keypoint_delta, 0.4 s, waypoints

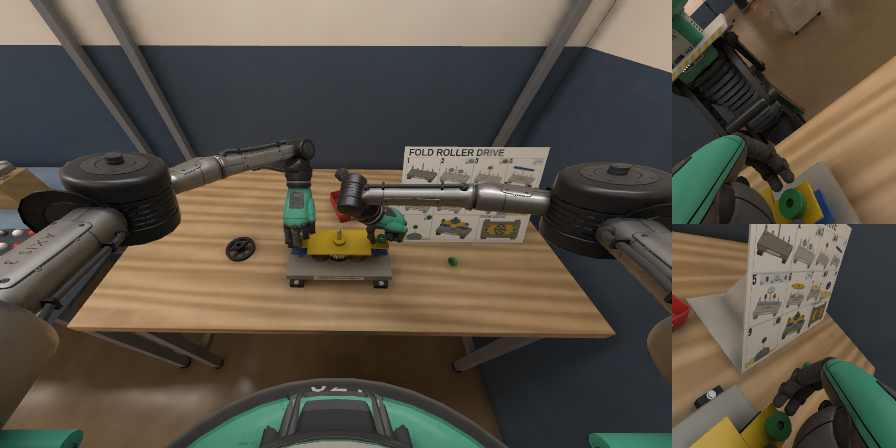R 124 476 372, 0 100 0, 94 0 34, 35, tips 15 22 124, 24 71 125, 6 72 126, -10 40 66, -22 39 59. L -105 474 373, 0 100 -1, 1 1 100, 35, tips 15 -22 124, 24 -72 125, 6 -72 125, -10 -41 65, -21 -39 60. Base. Head 0 47. Camera 605, 0 75 66, 100 0 0

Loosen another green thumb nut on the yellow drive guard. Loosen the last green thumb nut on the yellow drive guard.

R500500500496501497504501501t500500500m500500500r500500499l500500500 L500500500499500506499501497t500500500i500499500r500500500l500500500 B500500500 E500499
